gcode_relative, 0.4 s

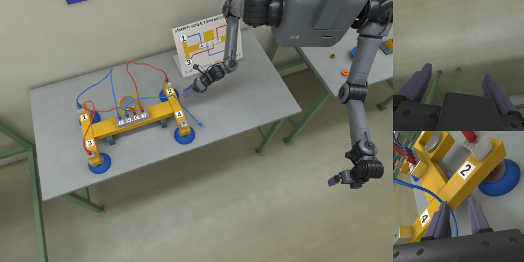R 102 -539 131, 23 -80 -55, -87 9 -49, 34. L 617 177 179, 0 0 -100, 0 -100 0, 94. Base. Camera 911 -497 1335, -43 1 -90, 1 100 1

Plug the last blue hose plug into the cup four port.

T1 G91 G1 X35.0 Y33.8 Z-12.1 A14.0 B-8.5 C-1.2 S34.3
